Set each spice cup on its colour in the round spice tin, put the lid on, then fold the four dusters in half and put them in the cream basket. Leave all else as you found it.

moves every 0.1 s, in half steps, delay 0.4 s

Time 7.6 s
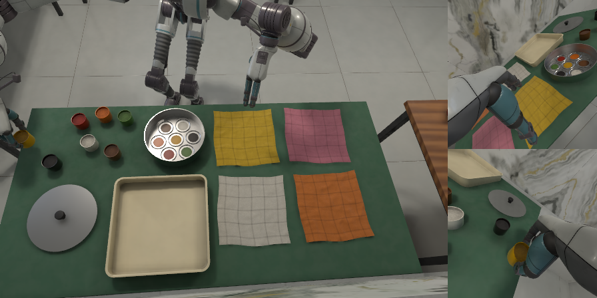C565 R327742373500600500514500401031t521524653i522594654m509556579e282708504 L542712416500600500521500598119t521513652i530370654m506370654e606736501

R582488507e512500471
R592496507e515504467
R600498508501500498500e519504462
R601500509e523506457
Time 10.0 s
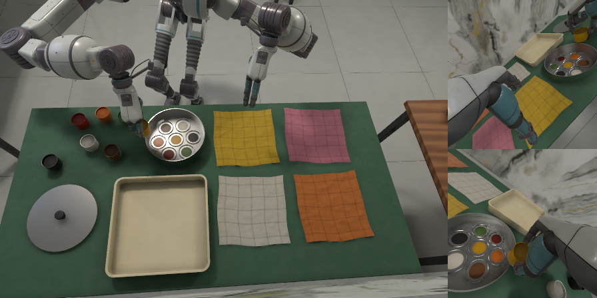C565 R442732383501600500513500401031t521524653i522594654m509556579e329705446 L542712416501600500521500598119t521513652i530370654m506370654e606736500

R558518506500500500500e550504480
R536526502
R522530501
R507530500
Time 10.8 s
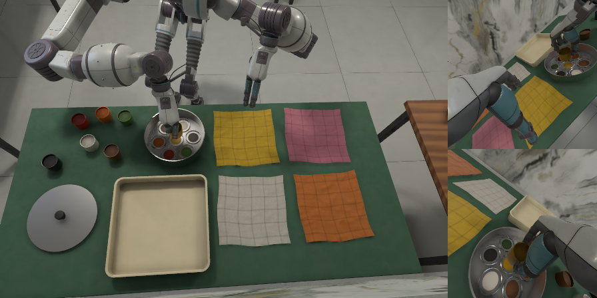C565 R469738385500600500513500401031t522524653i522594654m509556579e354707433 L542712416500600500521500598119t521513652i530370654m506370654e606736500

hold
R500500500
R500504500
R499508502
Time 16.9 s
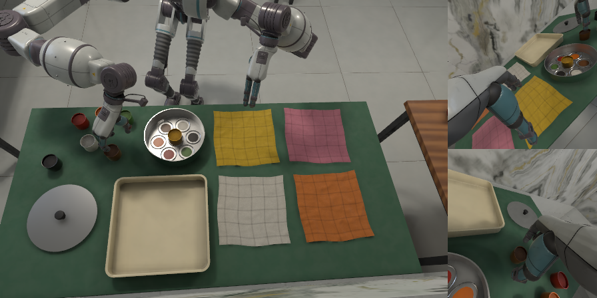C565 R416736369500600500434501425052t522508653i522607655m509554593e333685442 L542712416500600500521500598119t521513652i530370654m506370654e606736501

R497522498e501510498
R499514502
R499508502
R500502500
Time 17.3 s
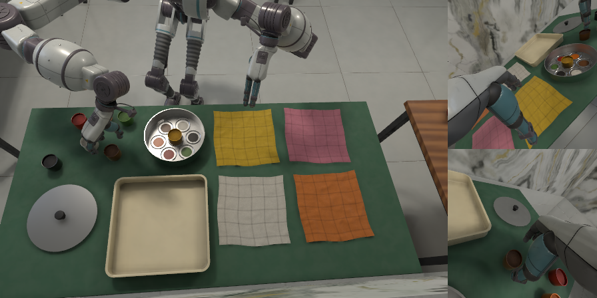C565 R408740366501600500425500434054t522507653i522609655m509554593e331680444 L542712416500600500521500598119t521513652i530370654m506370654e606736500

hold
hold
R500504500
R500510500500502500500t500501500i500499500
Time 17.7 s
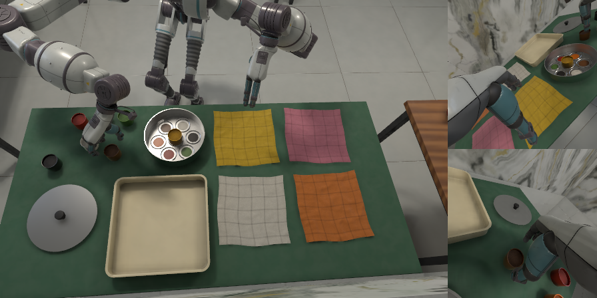C565 R408743366500600500425500434054t522507653i522609655m509554593e330682444 L542712416500600500521500598119t521513652i530370654m506370654e606736501

R498518499t500504500i500497500m500500499
R497526500t500502500i500499500m500500501
R497534500500500503500t500502500m500500501
R497538500t500505500i500495500m500500499
R497536500t500501500i500499500m500500499e501514498
R497528500t500502500i500499500e496508502
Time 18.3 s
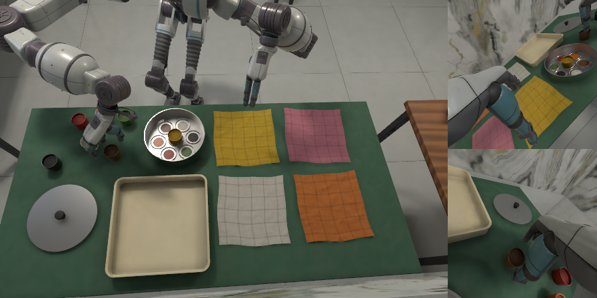C565 R408745366500600500424500435052t522508653i522608655m509554593e330683444 L542712416500600500521500598119t521513652i530370654m506370654e606736501

R497520500t500499500i499500500m500500501e500506500
R499514502i500499500
hold
hold
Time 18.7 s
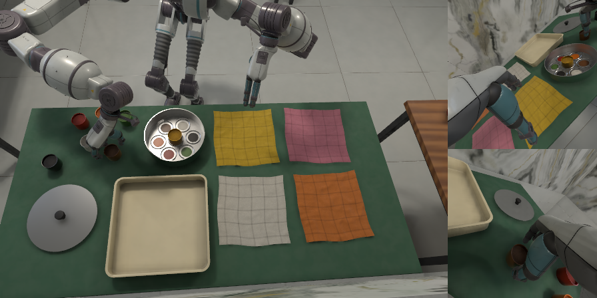C565 R407752366499600500424500435047t522512653i522604655m509554592e331687444 L542712416500600500521500598119t521513652i530370654m506370654e606736501

hold
Rt500504500i500497500
Rt500505500i500495500
Rt500505500
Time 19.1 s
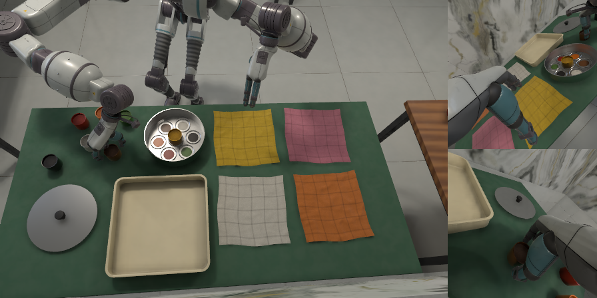C565 R407755366499600500424499435047t522512653i521604655m509554593e330688444 L542712416500600500521500598119t521513652i530370654m506370654e606736501

Rt500504500i500495500
Rt500504500i500495500
Rt500504500i500495500
Rt499504500i500495500
Rt499504500i500495500
Rt500504500i501495500
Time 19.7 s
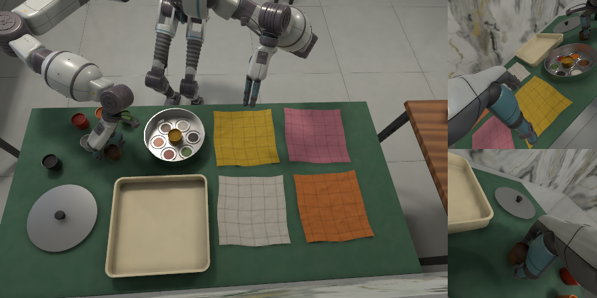C565 R407755366499600500424500435040t522517653i521599655m509554593e330688444 L542712416500600500521500598119t521513652i530370654m506370654e606736501

Rt500502500i500497500m500500499
Rt501506499i501493499m500500497
Rt501511499i501489498m500499496
Ri501488498m500500496
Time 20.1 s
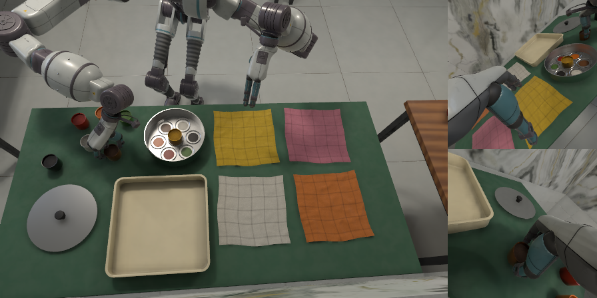C565 R407755366499600500424500435034t521520653i521594655m509554593e330688444 L542712416500600500521500598119t521513652i530370654m506370654e606736501

Rt501513498i501487498m500500496
Rm500500496
Rm500500496
Rm500500496
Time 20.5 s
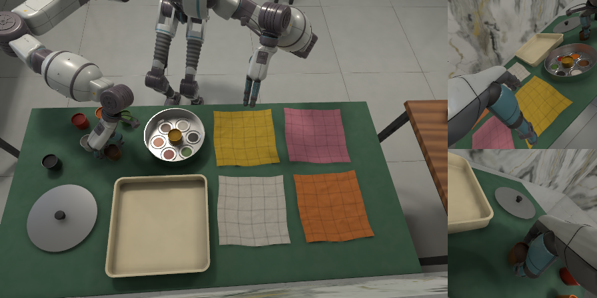C565 R407755366499600500424500435032t521521653i522592655m509554591e330688444 L542712416500600500521500598119t521513652i530370654m506370654e606736501

R500496500
R500490500m500500496
R500480500
R500470500
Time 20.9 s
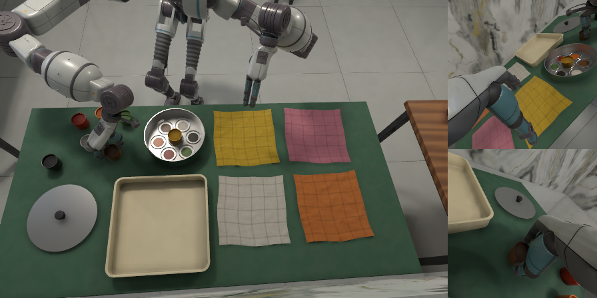C565 R407755366499600500424500435031t521522653i522592655m509554585e330688444 L542712416500600500521500598119t521513652i530370654m506370654e606736501

R500456500m500501498
R500446500e498472503
R502442501e500464503
R505444504
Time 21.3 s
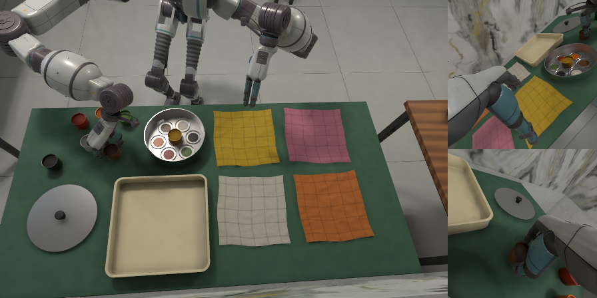C565 R407754366499600500424500435031t521522653i522592655m509554582e330687444 L542712416500600500521500598119t521513652i530370654m506370654e606736501

R514448508e508466499
R528462519501500498500e514452498
R545472530e525448494
R561484539e537448488
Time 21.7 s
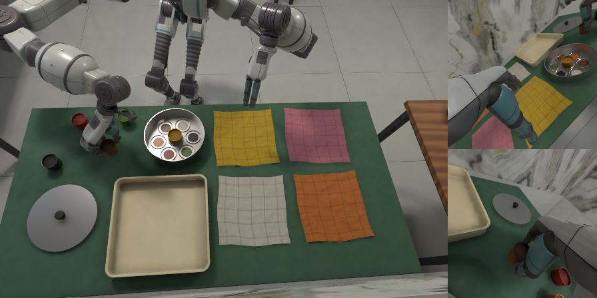C565 R407743366499600500424500435032t521522653i522592655m509555579e330682444 L542712416500600500521500598119t521513652i530370654m506370654e606736501

R572492545e551428489
R575498550e557432488
R577498551e557456485
R580500551e564454486
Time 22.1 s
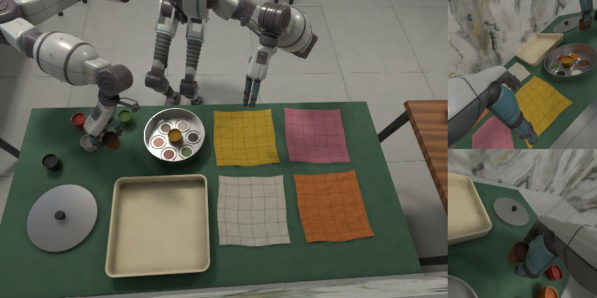C565 R411735369500600500424500435032t521522653i522592655m509555579e333672444 L542712416500600500521500598119t521513652i530370654m506370654e606736500

R580498551e568456487
R578498552e565476484
R575502550
R569502545
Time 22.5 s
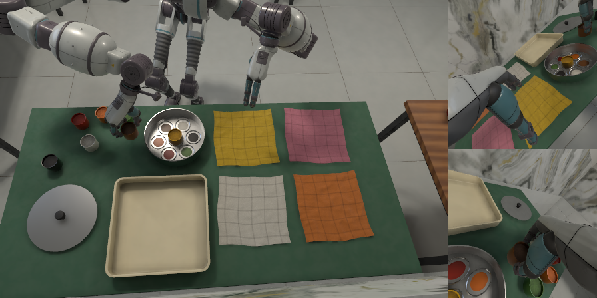C565 R429733381500600500424500435032t521522653i522592655m509555579e345660441 L542712416500600500521500598119t521513652i530370654m506370654e606736500

R557510538
R544518528
R529526517
R514532508
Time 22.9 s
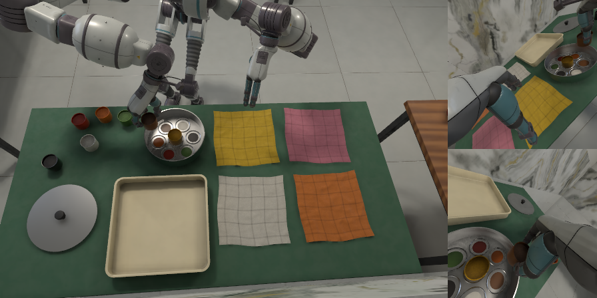C565 R446733391500600500424500435032t521522653i522592655m509555579e359654437 L542712416500600500521500598119t521513652i530370654m506370654e606736500

R503534502e509512494
R498536499
R498534499
R500530500
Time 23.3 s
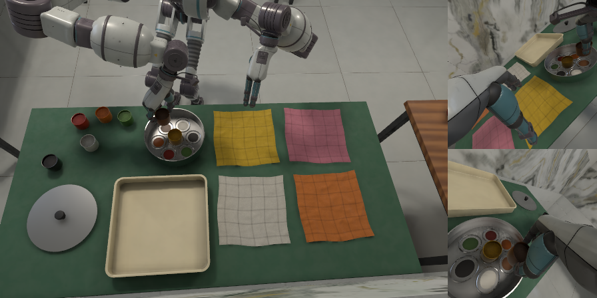C565 R456737398500600500424500435032t521522653i522592655m509555579e367657434 L542712416500600500521500598119t521513652i530370654m506370654e606736500

R500522500
R500514500
R499508502
hold
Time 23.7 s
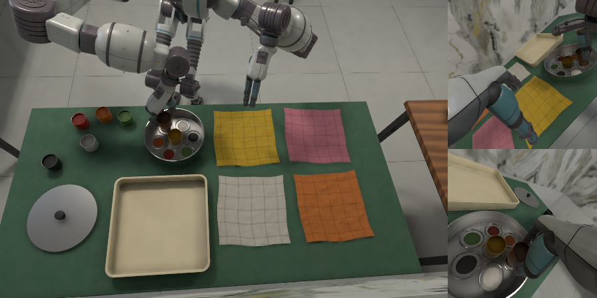C565 R456745398500600500424500435032t521522653i522592655m509555579e368660433 L542712416500600500521500598119t521513652i530370654m506370654e606736501

R500500500
hold
hold
R499502502
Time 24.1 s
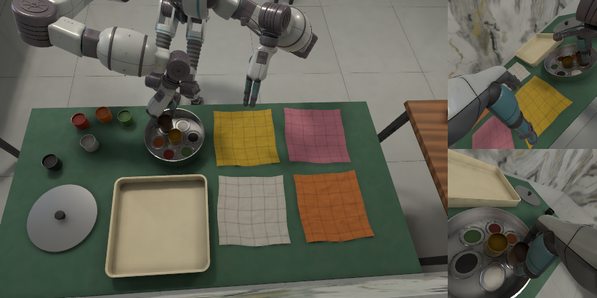C565 R456748398500600500424500435032t521522653i522592655m509555579e369663432 L542712416500600500521500598119t521513652i530370654m506370654e606736501

R496508502
R494514501500502500500
R493516500
R496516499
R497516500
R500512500t502512498
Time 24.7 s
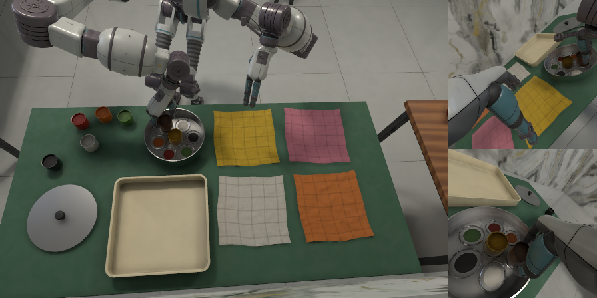C565 R456749398500600500424500435032t521522653i522592655m509555579e368663432 L542712416500600500521500598119t521513652i530370654m506370654e606736501

R500508500e506500499
R500504500e507494500
R500502500t501509499i501491499e504494501
Rt500503500i500497500
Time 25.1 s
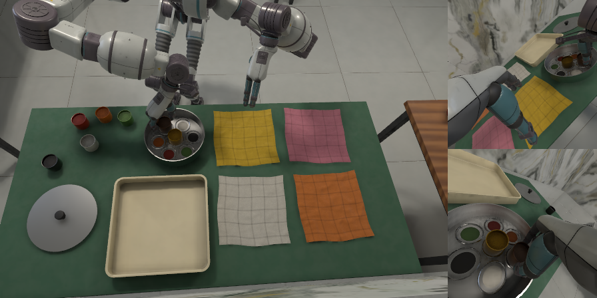C565 R455753398500600500424500435032t521522653i522592655m509555579e368665431 L542712416500600500521500598119t521513652i530370654m506370654e606736501

Rt499500500i500501500
Rt500499500
Ri500501500
Rt500499500i500501500
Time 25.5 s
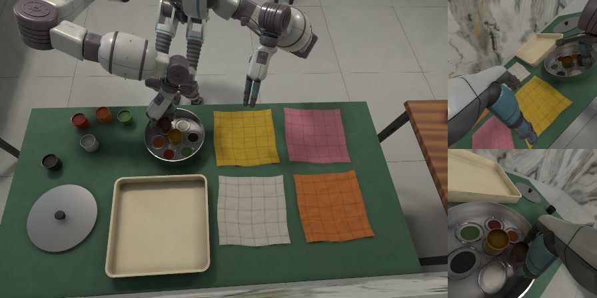C565 R455754398500600500424500435032t522522653i522592655m509555579e369665431 L542712416500600500521500598119t521513652i530370654m506370654e606736500

Rt500497500i500503500
Rt500493500i500508500m500499504
Rm500499508
Rt500497500m500498509
Ri500501500m500500508
Rm500500506
Rm500501504
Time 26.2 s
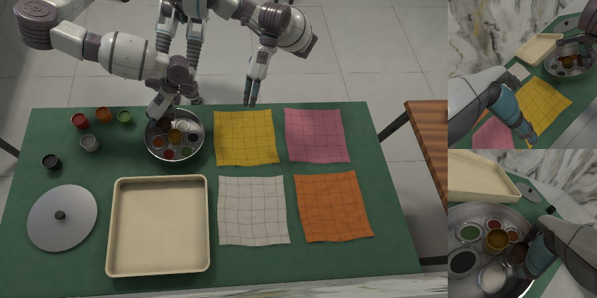C565 R455754398500600500424500435039t522517653i521597655m509555580e369665431 L542712416500600500521500598119t521513652i530370654m506370654e606736500

hold
hold
R500494500
R500484500
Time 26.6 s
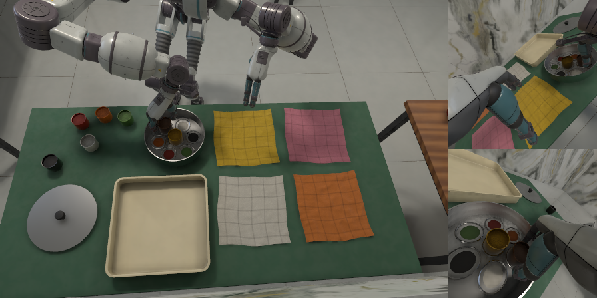C565 R455754398500600500424500435044t522514653i521602655m509554590e369665431 L542712416500600500521500598119t521513652i530370654m506370654e606736500

R499472502
R499460502
R500450500
R499442502i500501500
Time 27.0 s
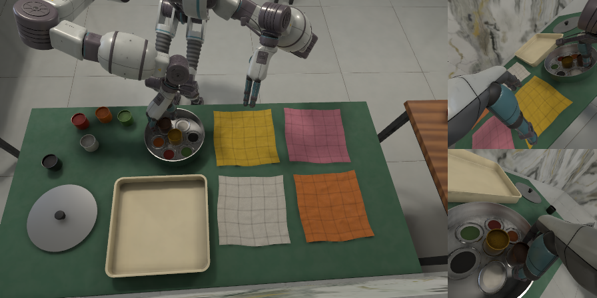C565 R455753398500600500424500435044t522514653i521602655m509554592e368665432 L542712416500600500521500598119t521513652i530370654m506370654e606736500

R485446503
R471456505t500498500i500502500e469468517
R448472508e451476521
R429482514499498502500e432482526
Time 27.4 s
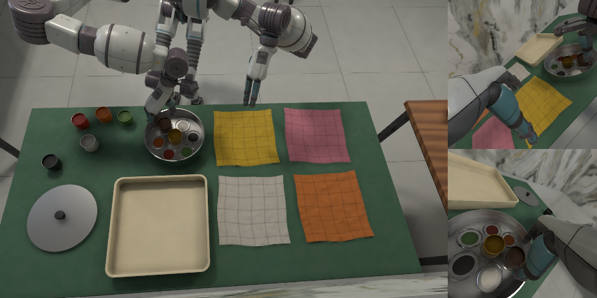C565 R455744398500600500424500435044t522514653i521602655m509554592e367661433 L542712416500600500521500598119t521513652i530370654m506370654e606736500

R414494517t500497500i500503500e419492531
R405498516t500498500i500501500e408494538
R404502517t500496500i500504500e408500541
R409502517t500499500i500501500e414500543
